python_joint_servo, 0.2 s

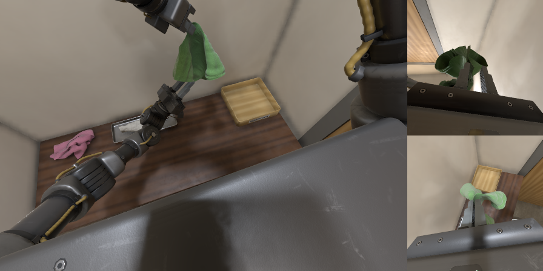R joints 139 -13 -132 99 -76 28 -120, 533 -135 552, 31 -57 -76, -88 -48 0, 2. L joints 39 0 -75 49 31 58 62, 561 -127 353, 17 -80 58, 98 21 0, 24. Torso joints 944. Base. Camera 110 -22 820, 43 -16 -89, -34 -94 0
right.servo_j([2.424, -0.234, -2.303, 1.721, -1.321, 0.486, -2.087])
right.gripper.move(0.002)
left.servo_j([0.689, -0.006, -1.307, 0.857, 0.538, 1.005, 1.084])
left.gripper.move(0.024)
torso.move(0.944)
base.move(0.000, 0.000, 0.000)

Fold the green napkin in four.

right.servo_j([2.424, -0.234, -2.303, 1.721, -1.320, 0.485, -2.087])
right.gripper.move(0.003)
left.servo_j([0.691, -0.008, -1.312, 0.865, 0.538, 0.994, 1.080])
